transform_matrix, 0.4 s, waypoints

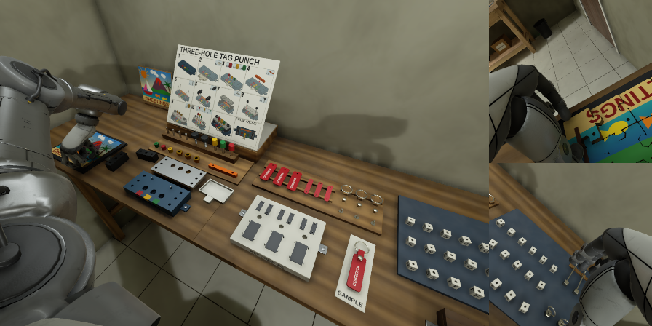R 479 -427 1049, 0 0 -100, 99 14 0, 104, tips 9 -10 133, 25 112 135, 7 113 135, -11 113 131. L 379 819 861, -1 7 -100, 100 6 -1, 21, tips 15 -25 123, 18 -75 124, 7 -49 68, -11 -47 60. Base. Head 28 42. Camera 128 40 1383, 66 35 -67, 47 -88 0
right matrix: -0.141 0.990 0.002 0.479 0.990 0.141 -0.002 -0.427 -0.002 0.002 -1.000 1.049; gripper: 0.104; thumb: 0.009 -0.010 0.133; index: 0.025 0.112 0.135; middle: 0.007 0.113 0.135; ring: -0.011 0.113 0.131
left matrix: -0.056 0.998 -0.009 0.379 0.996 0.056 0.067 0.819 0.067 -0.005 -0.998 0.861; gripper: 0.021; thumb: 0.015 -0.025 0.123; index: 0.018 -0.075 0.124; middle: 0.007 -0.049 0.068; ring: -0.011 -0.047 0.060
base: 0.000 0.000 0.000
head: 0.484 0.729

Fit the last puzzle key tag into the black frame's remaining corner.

right matrix: -0.141 0.990 0.003 0.479 0.990 0.141 -0.001 -0.427 -0.001 0.003 -1.000 1.049
left matrix: -0.056 0.998 -0.009 0.379 0.996 0.056 0.066 0.819 0.067 -0.006 -0.998 0.859; gripper: 0.005; thumb: 0.016 -0.035 0.120; index: 0.019 -0.064 0.120; middle: 0.007 -0.049 0.069
